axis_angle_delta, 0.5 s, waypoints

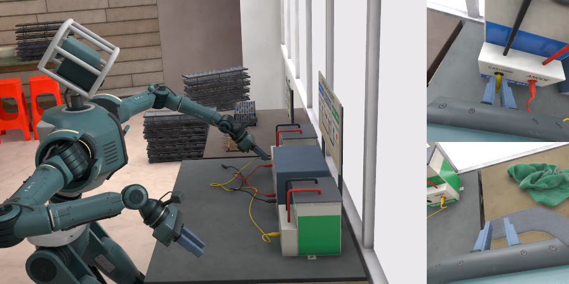R 422 -421 952, 71 1 -70, 1 -100 0, 26. L 613 491 860, 71 0 -70, 0 -100 0, 11. Base. Camera 571 -1661 1638, -7 95 -31, 100 6 -6

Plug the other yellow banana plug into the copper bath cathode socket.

right position: 0.0 0.0 0.0
left position: 2.2 -0.6 0.7; rotation: -0.09 -0.95 -0.29 2.8; gripper: 0.0
base: 0.0 0.0 0.1
